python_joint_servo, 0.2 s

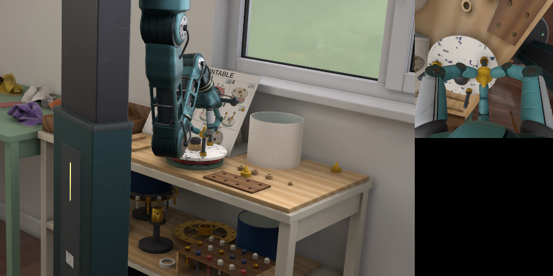R joints -39 9 137 -19 -108 -163, 357 180 905, 1 1 -100, -99 -17 -1, 26, tips 0 -21 135, 19 11 136, -18 10 135. Torso joints 635. Base. Camera -869 -1530 1449, 57 78 -25, 82 -57 6
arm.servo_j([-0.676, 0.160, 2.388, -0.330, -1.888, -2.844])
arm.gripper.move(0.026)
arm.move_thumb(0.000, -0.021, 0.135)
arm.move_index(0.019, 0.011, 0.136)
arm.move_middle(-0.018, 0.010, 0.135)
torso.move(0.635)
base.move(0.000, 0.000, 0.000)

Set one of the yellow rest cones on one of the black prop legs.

arm.servo_j([-0.679, 0.135, 2.377, -0.329, -1.854, -2.830])
arm.gripper.move(0.011)
arm.move_thumb(0.000, -0.013, 0.130)
arm.move_index(0.006, 0.003, 0.127)
arm.move_middle(-0.005, 0.002, 0.126)
